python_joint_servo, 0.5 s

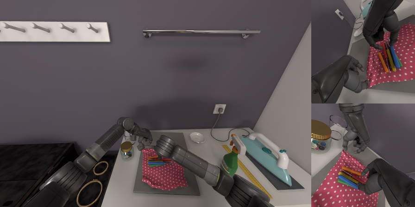R joints 53 14 -62 100 20 -94 61, 495 -4 288, 0 0 -100, 100 2 0, 11, tips 15 28 125, 15 65 126, 7 43 74, -10 40 66, -22 39 59. L joints 57 21 -45 69 69 -72 -34, 581 88 277, 0 -1 -100, -44 90 0, 18, tips 15 -24 124, 15 -70 125, 6 -44 74, -10 -40 66, -22 -39 60. Torso joints 327. Base. Camera 95 4 821, 89 4 -45, 4 -100 0
right.servo_j([0.931, 0.249, -1.077, 1.752, 0.354, -1.643, 1.072])
right.gripper.move(0.011)
right.move_thumb(0.015, 0.028, 0.125)
right.move_index(0.015, 0.065, 0.126)
right.move_middle(0.007, 0.043, 0.074)
right.move_ring(-0.010, 0.040, 0.066)
right.move_little(-0.022, 0.039, 0.059)
left.servo_j([0.999, 0.362, -0.790, 1.201, 1.207, -1.256, -0.599])
left.gripper.move(0.018)
left.move_thumb(0.015, -0.024, 0.124)
left.move_index(0.015, -0.070, 0.125)
left.move_middle(0.006, -0.044, 0.074)
left.move_ring(-0.010, -0.040, 0.066)
left.move_little(-0.022, -0.039, 0.060)
torso.move(0.327)
base.move(0.000, 0.000, 0.000)

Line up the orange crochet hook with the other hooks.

right.servo_j([0.941, 0.236, -1.084, 1.689, 0.371, -1.543, 1.003])
right.gripper.move(0.014)
right.move_thumb(0.015, 0.026, 0.125)
right.move_index(0.015, 0.067, 0.126)
right.move_middle(0.007, 0.044, 0.073)
right.move_ring(-0.010, 0.041, 0.066)
right.move_little(-0.021, 0.039, 0.059)
left.servo_j([1.029, 0.356, -0.765, 1.117, 1.292, -1.285, -0.769])
left.move_index(0.015, -0.069, 0.125)
left.move_little(-0.021, -0.040, 0.059)
